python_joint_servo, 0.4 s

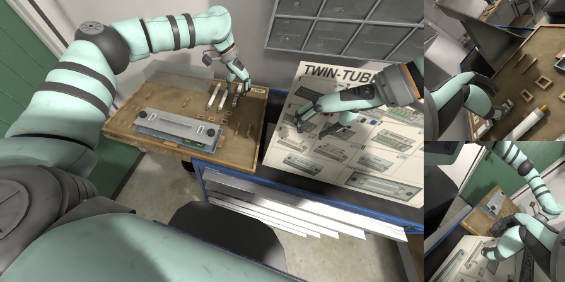R joints 111 82 -90 126 145 -57 -13, 359 -126 1144, 0 0 -100, 10 100 0, 32, tips 12 17 104, 20 62 105, 5 62 105. L joints 96 46 -84 71 148 -78 -32, 547 83 1060, -1 11 -99, 3 99 11, 31, tips 13 -17 104, 20 -61 105, 5 -61 105. Torso joints 285. Base. Head 18 52. Camera 107 22 1401, 52 19 -83, 31 -95 -3
right.servo_j([1.946, 1.439, -1.567, 2.199, 2.524, -1.001, -0.227])
right.gripper.move(0.032)
right.move_thumb(0.012, 0.017, 0.104)
right.move_index(0.020, 0.062, 0.105)
right.move_middle(0.005, 0.062, 0.105)
left.servo_j([1.678, 0.803, -1.462, 1.242, 2.592, -1.360, -0.558])
left.gripper.move(0.031)
left.move_thumb(0.013, -0.017, 0.104)
left.move_index(0.020, -0.061, 0.105)
left.move_middle(0.005, -0.061, 0.105)
torso.move(0.285)
base.move(0.000, 0.000, 0.000)
head.move(0.315, 0.908)

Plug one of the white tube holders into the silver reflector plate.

right.servo_j([1.945, 1.440, -1.567, 2.201, 2.524, -0.999, -0.227])
right.gripper.move(0.033)
right.move_thumb(0.013, 0.017, 0.104)
right.move_middle(0.005, 0.061, 0.105)
left.servo_j([1.596, 0.722, -1.389, 1.114, 2.494, -1.376, -0.573])
left.move_middle(0.005, -0.062, 0.105)
head.move(0.314, 0.908)
